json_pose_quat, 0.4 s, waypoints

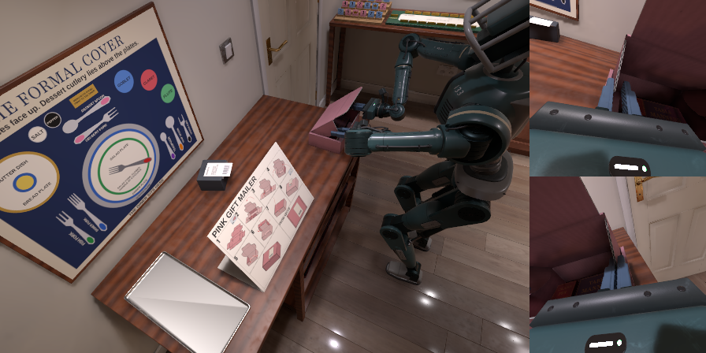R 502 -102 106, 99 -5 -13, -6 -100 -5, 2. L 503 98 106, 99 4 -14, 5 -100 4, 15. Base. Camera 182 1040 978, 41 -51 -76, -85 -51 -11
{"right": {"position": [0.502, -0.102, 0.106], "rotation": [0.000, -0.752, 0.037, -0.658], "gripper": 0.002}, "left": {"position": [0.503, 0.098, 0.106], "rotation": [0.002, 0.755, 0.031, 0.655], "gripper": 0.015}, "base": [0.000, 0.000, 0.000]}

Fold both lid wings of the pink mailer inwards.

{"right": {"position": [0.503, -0.103, 0.105], "rotation": [-0.002, -0.752, 0.035, -0.658], "gripper": 0.000}, "left": {"position": [0.459, 0.103, 0.131], "rotation": [-0.035, 0.832, -0.058, 0.550], "gripper": 0.040}}
